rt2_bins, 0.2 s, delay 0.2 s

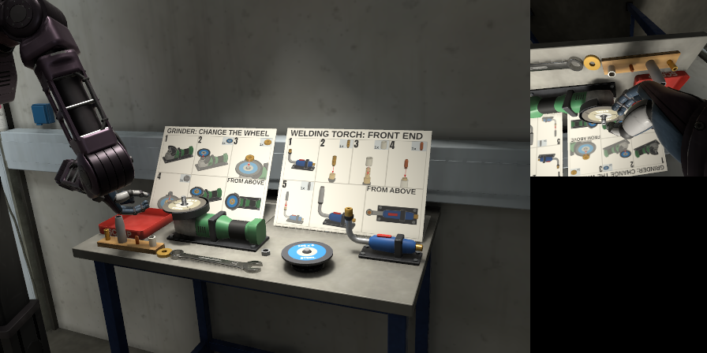R 310 -238 148, 51 -85 -10, 34 31 -89, 20, tips 13 23 104, 20 56 105, 5 56 105, -8 34 55, -18 33 50. Base. Camera -853 -672 550, 95 9 -29, 7 -99 -7

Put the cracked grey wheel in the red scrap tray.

0 130 131 114 93 154 146 192 128 128 128 128 128 128 128 128 128 128 128 128 128 128 128 128 128 128
